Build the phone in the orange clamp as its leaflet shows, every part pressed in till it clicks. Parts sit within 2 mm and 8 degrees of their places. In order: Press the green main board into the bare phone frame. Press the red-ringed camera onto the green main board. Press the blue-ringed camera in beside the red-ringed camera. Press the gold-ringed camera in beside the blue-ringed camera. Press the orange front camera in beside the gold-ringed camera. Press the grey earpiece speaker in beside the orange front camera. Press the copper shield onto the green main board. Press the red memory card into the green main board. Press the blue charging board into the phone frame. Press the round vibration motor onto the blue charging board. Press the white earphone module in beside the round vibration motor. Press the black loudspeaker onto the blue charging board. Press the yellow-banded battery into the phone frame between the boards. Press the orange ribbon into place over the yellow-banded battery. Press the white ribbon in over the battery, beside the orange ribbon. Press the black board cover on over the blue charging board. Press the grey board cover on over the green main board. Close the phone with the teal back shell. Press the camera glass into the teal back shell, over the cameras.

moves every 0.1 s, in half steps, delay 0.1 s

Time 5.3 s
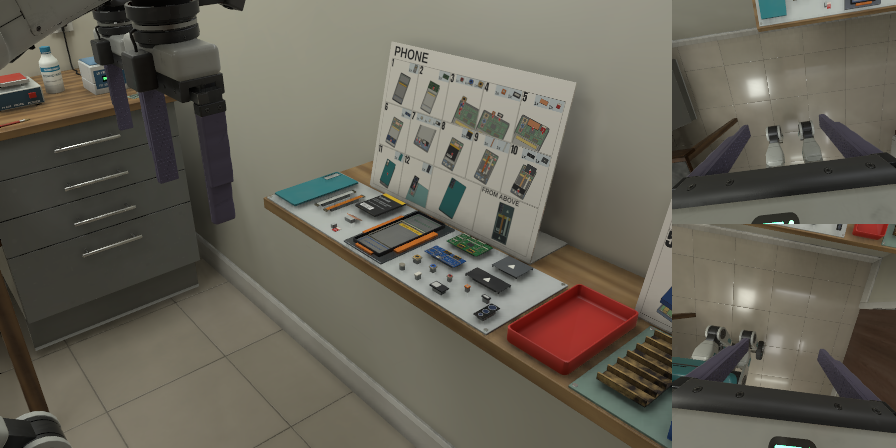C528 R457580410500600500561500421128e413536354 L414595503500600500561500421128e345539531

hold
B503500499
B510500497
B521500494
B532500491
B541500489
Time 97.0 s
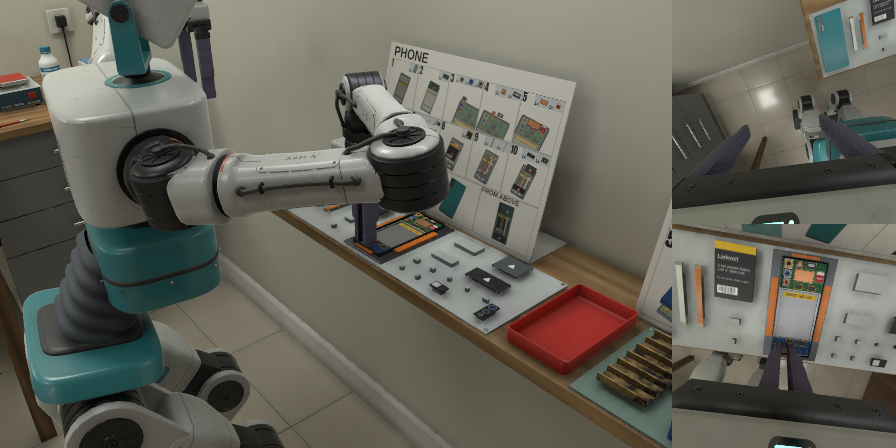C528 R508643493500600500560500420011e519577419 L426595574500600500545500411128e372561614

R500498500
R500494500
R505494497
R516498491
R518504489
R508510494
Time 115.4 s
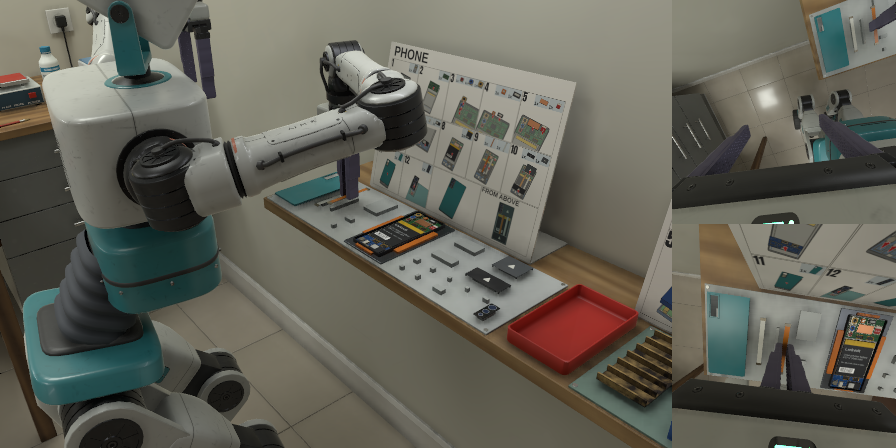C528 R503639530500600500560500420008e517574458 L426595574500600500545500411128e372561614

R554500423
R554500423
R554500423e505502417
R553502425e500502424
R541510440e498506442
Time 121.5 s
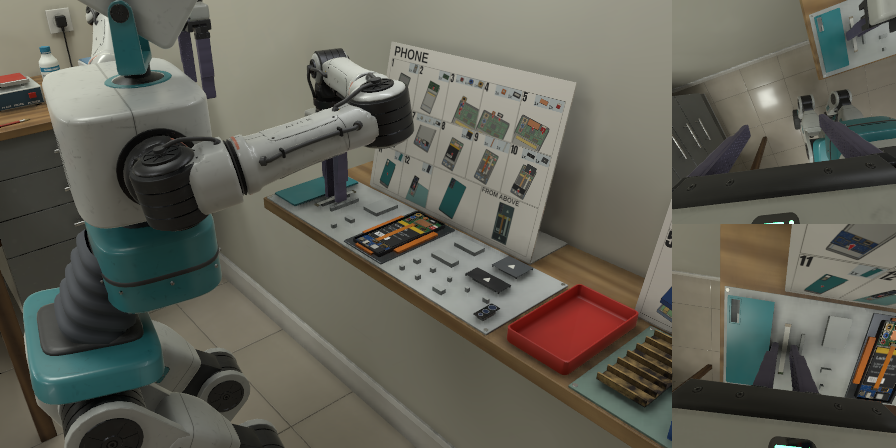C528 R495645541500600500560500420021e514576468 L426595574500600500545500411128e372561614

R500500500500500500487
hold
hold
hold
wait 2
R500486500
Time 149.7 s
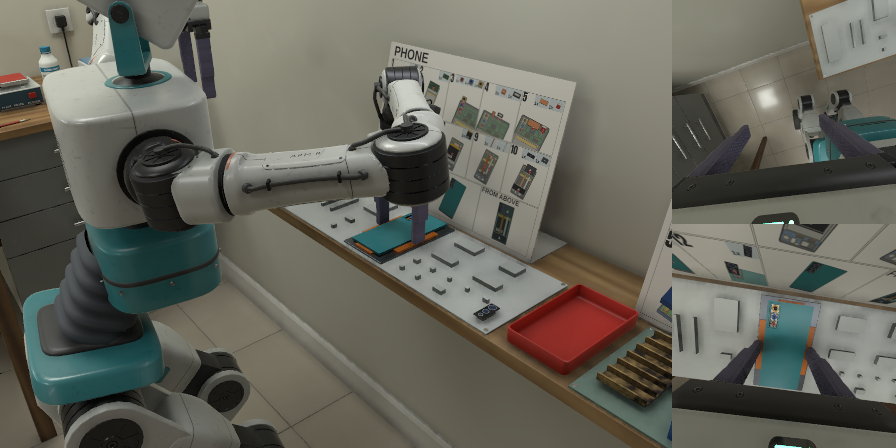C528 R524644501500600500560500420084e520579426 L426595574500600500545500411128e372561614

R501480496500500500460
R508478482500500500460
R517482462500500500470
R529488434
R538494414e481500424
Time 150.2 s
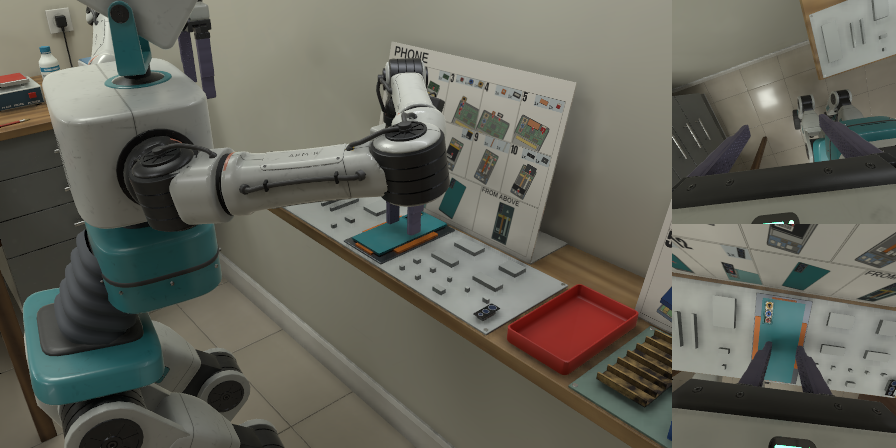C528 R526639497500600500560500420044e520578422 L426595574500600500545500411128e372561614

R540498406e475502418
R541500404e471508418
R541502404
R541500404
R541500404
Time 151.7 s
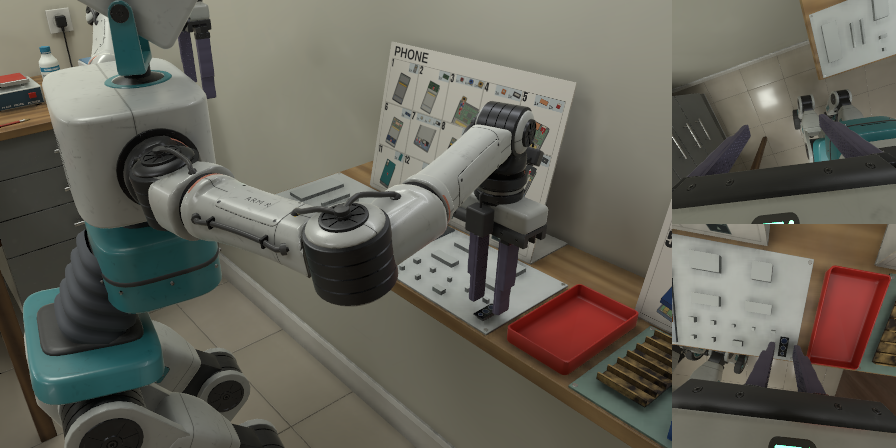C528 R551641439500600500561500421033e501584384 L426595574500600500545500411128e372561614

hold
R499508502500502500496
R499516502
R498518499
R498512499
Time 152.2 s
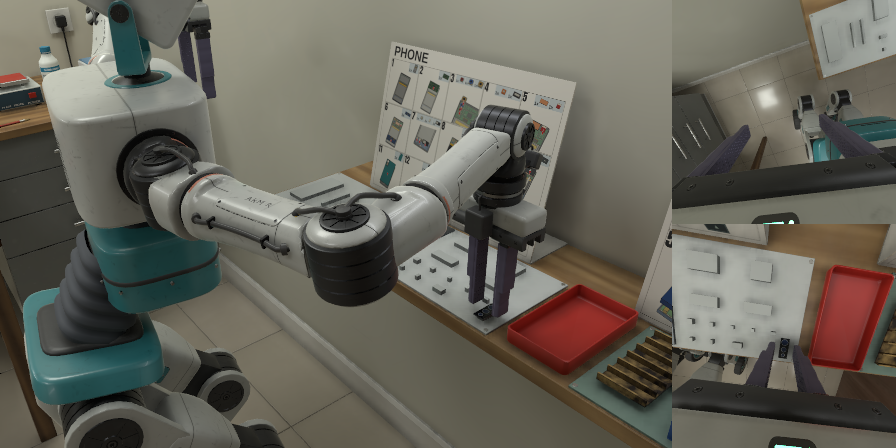C528 R551643440500600500560500420029e501584384 L426595574500600500545500411128e372561614

R500506500
hold
hold
R500500500500500500486
hold
hold
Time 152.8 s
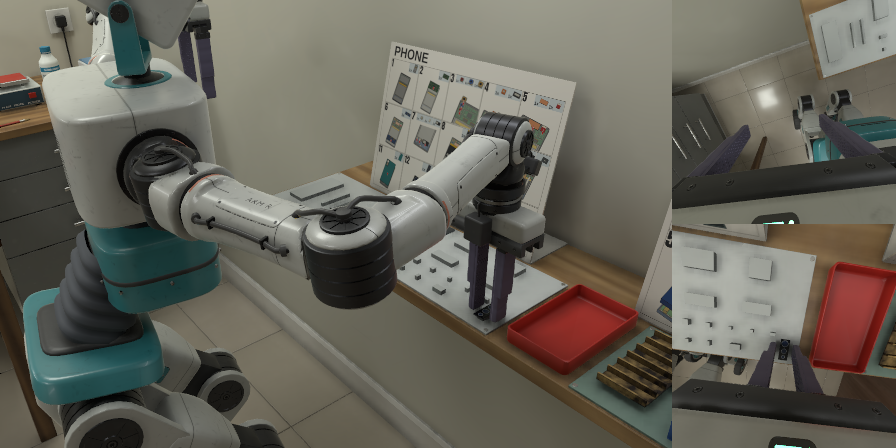C528 R550644439500600500560500420029e501585384 L426595574500600500545500411128e372561614

hold
R500500500500500500497
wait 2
R500490500
R499478504
R495474520e506484508
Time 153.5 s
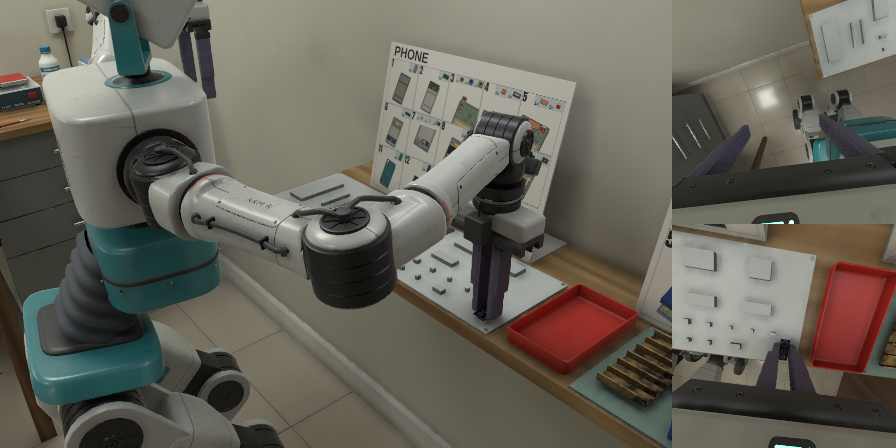C528 R550644439500600500560500420016e501585384 L426595574500600500545500411128e372561614

R490480541
R483486568500500500500
R476492589
R475496599
R475498599
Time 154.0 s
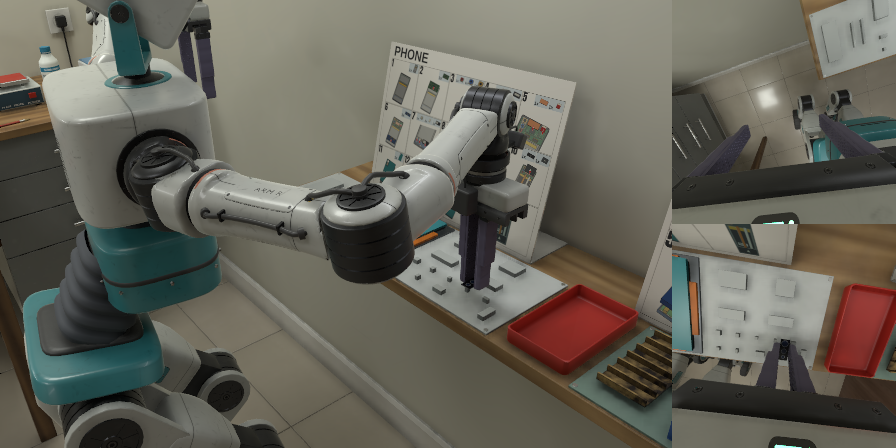C528 R547639453500600500560500420016e507581391 L426595574500600500545500411128e372561614

R475500599
R475502599
R475502599e528486573
R475500599
R475498599
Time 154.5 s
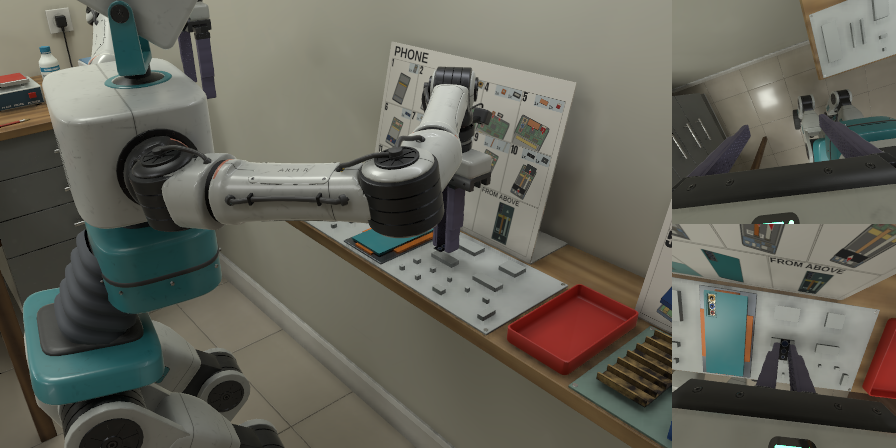C528 R540639481500600499560500420016e517579410 L426595574500600500545500411128e372561614

R473500599
R473502599
R476504595
R482506578
R486508552
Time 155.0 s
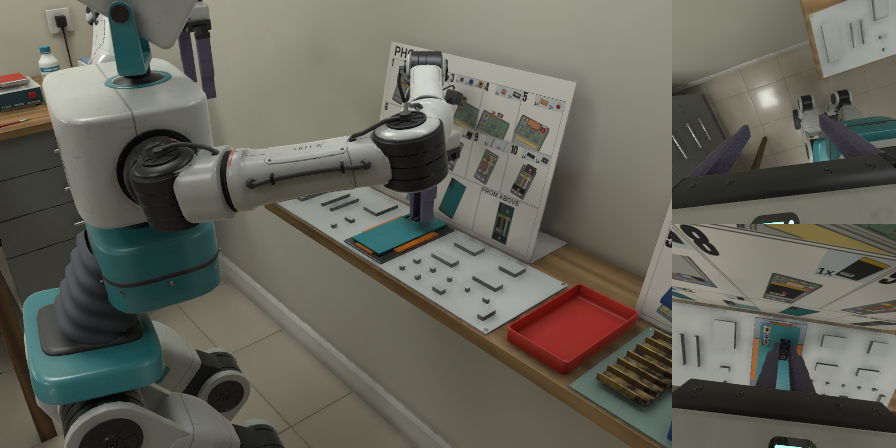C528 R533639508500600499560500420016e521577434 L426595574500600500545500411128e372561614

R494512525
R499516508
R500512500
R500506500
R500504500
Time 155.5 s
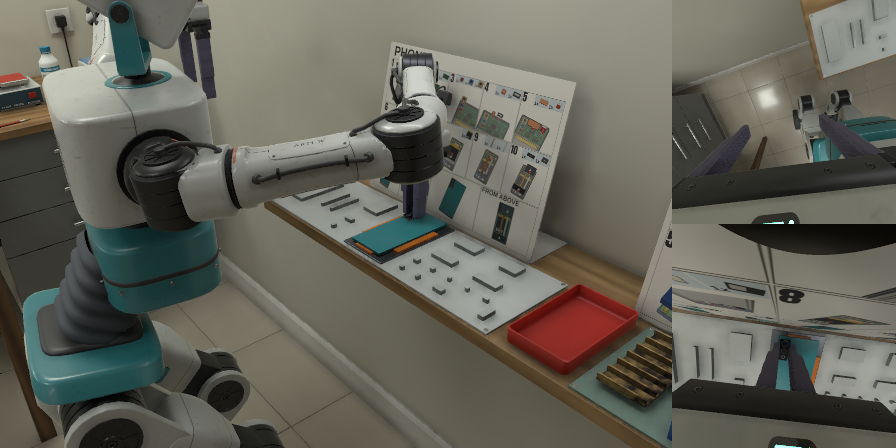C528 R532642515500600500560500420016e521578441 L426595574500600500545500411128e372561614

R500502500
hold
hold
R500500500500500500505
hold
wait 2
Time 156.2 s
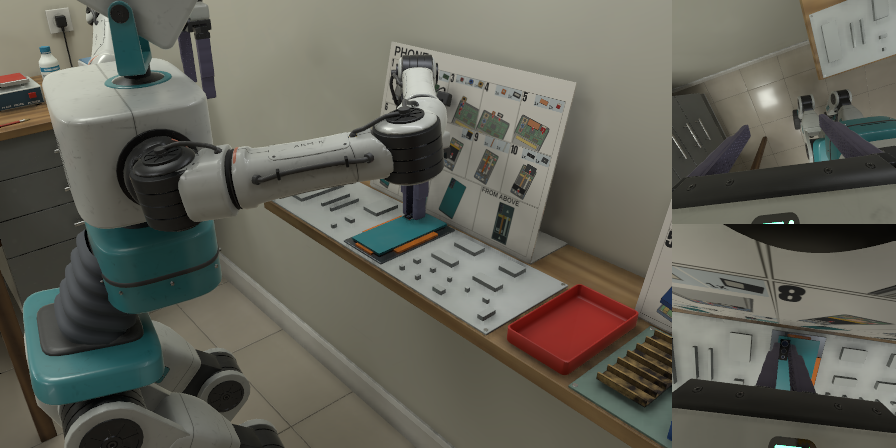C528 R532643515500600500560500420016e521579441 L426595574500600500545500411128e372561614

R500498500
R500492500
R504490493
R515496482
R515502480e500496481
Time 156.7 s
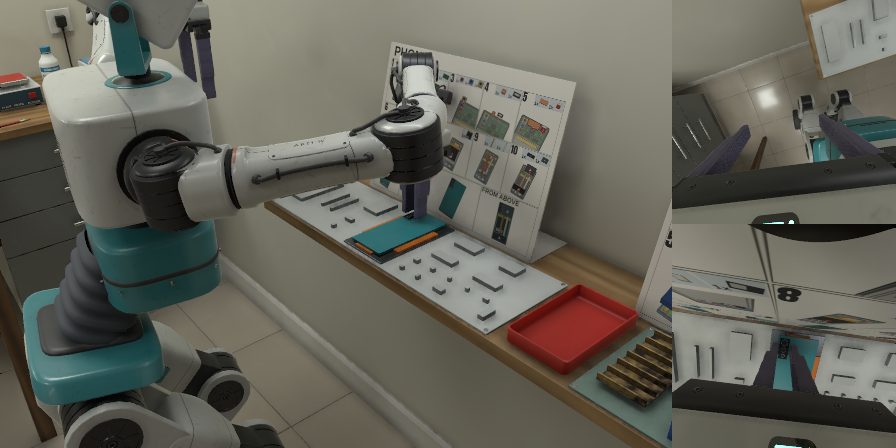C528 R532641515500600500560500420021e521578440 L426595574500600500545500411128e372561614

R508506488e500498487
R503510499e499498496
R500514500e501506498
R500516500e501508498
R500520500
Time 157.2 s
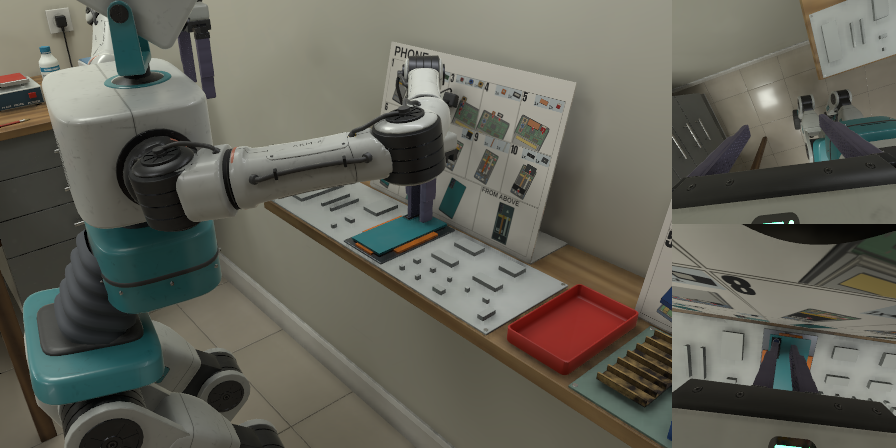C528 R534642512500600500560500420021e521578438 L426595574500600500545500411128e372561614

R501522498
hold
hold
R500504500
R499486497498500499540
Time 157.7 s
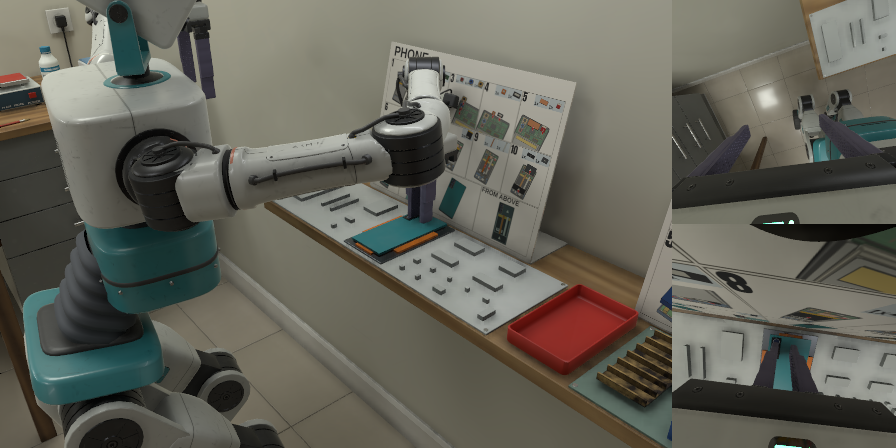C528 R534643512500600501560501420021e521578438 L425595574500600500545500411128e372561614

R491474489498500499540
R481466476501500498540
R468458464500500500540
R459446452500500500540
R457442447500500500540
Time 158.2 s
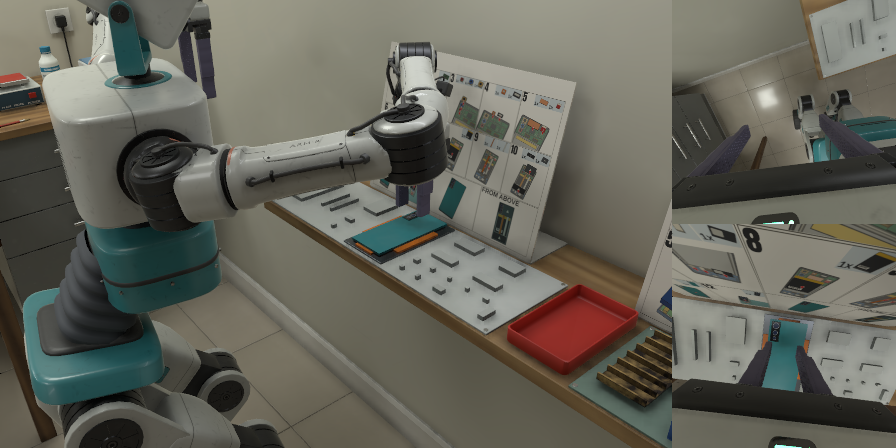C528 R529634506500600500560500420055e520575433 L426595574500600500545500411128e372561614

R457444447499500502527
R466454457
R476468471
R486484485
hold
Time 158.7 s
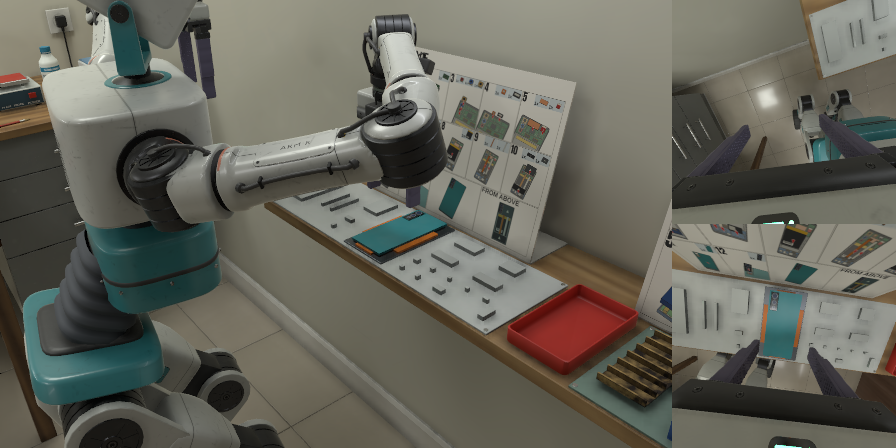C528 R520622495501600501560500420090e518570421 L426595574500600500545500411128e372561614

hold
hold
hold
R500500500
hold
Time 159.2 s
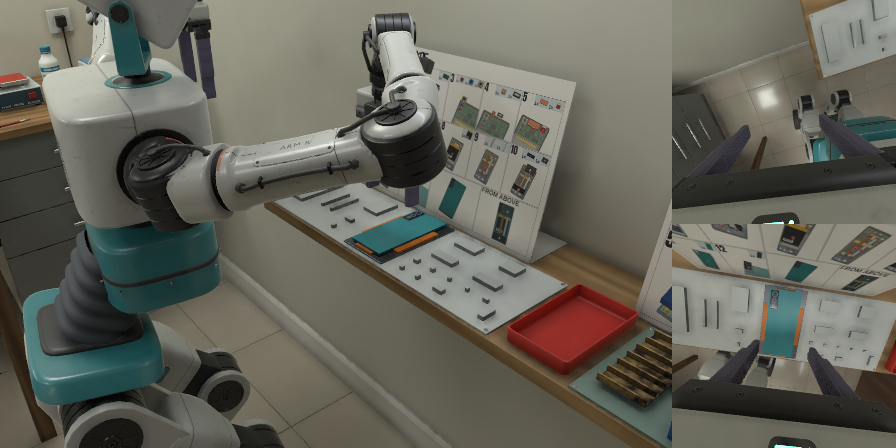C528 R520622495500600500560500420090e518570421 L426595574500600500545500411128e372561614

hold
hold
hold
hold
hold
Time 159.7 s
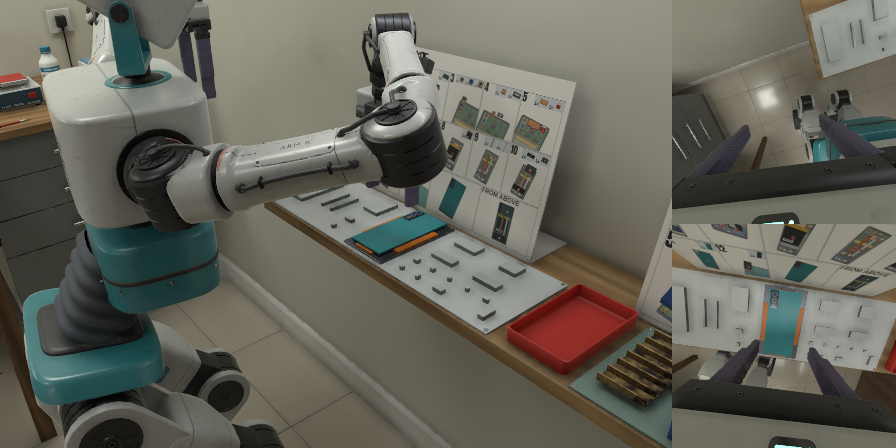C528 R520622495500600500560500420090e518570421 L426595574500600500545500411128e372561614

done
